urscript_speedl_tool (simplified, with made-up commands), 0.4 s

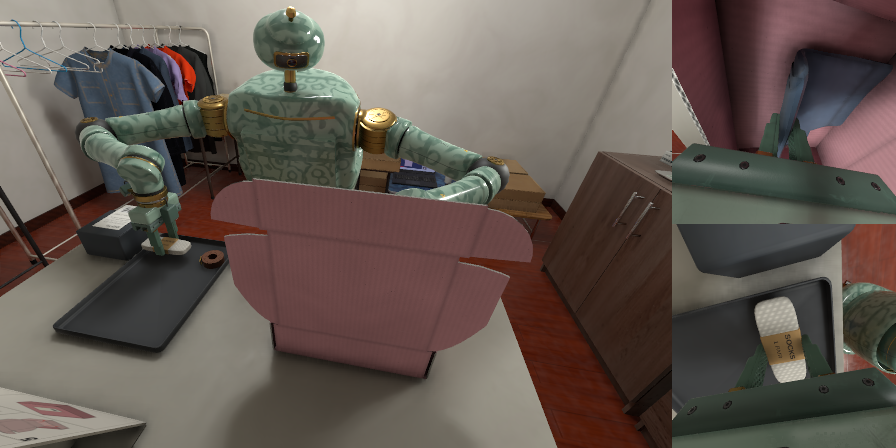R -412 472 617, 0 100 0, 18 0 98, 46. L 74 469 451, -37 92 -13, -18 -21 -96, 13. Base. Camera 1266, 2 54 84, 100 -4 0

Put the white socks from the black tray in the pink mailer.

right: speedl(in_tool([0.000, 0.000, 0.000, 0.00, 0.00, 0.00]), a=5)
right: rq_move(161)
left: speedl(in_tool([-0.037, 0.024, -0.122, 0.25, 0.06, -0.08]), a=5)
left: rq_move(152)
set_base([0.000, 0.000, 0.000])
